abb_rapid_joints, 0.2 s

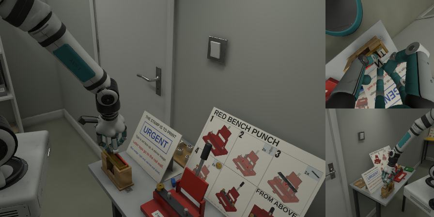R joints -24 4 140 30 30 -23, 375 207 134, 4 29 -96, 93 34 15, 18, tips 0 -23 152, 25 -8 108, 8 12 147, -7 12 148, -26 -9 108. Torso joints 642. Base. Camera 322 -639 687, 25 86 -44, 96 -27 2
MoveAbsJ [-23.5,3.9,140.1,30.0,30.3,-23.1], vmax, fine, tool0;
g_MoveTo 18.0;
Set_thumb [0.0,-23.3,151.9];
Set_index [25.5,-8.2,108.3];
Set_middle [7.7,11.6,147.2];
Set_ring [-7.1,11.8,147.5];
Set_little [-25.5,-8.6,108.4];
Set_torso [641.9];
Set_base [0.0,0.0,0.0];

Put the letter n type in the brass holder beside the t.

MoveAbsJ [-23.5,3.8,140.5,30.4,30.1,-24.0], vmax, fine, tool0;
g_MoveTo 2.9;
Set_thumb [0.0,-12.0,147.7];
Set_index [25.9,-7.9,108.2];
Set_middle [4.2,5.4,144.4];
Set_ring [-3.2,4.5,143.7];
Set_little [-25.6,-8.6,109.0];
Set_base [0.3,-0.1,0.0];
